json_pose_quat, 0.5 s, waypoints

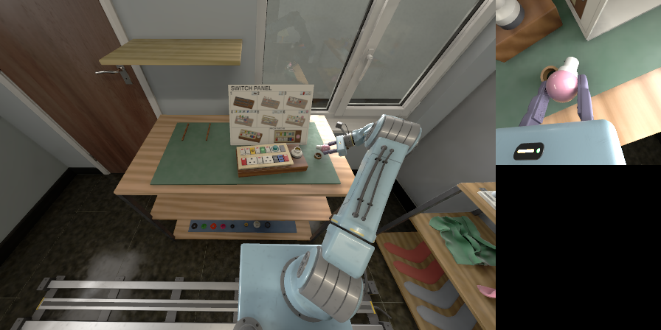R 641 -204 46, 22 78 -58, 97 -25 2, 42. Base. Camera 17 185 636, 64 1 -77, 2 -100 0
{"arm": {"position": [0.641, -0.204, 0.046], "rotation": [0.272, -0.701, -0.548, -0.367], "gripper": 0.042}, "base": [0.000, 0.000, 0.000]}

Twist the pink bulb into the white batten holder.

{"arm": {"position": [0.623, -0.138, 0.099], "rotation": [0.103, -0.671, -0.711, -0.184], "gripper": 0.034}}
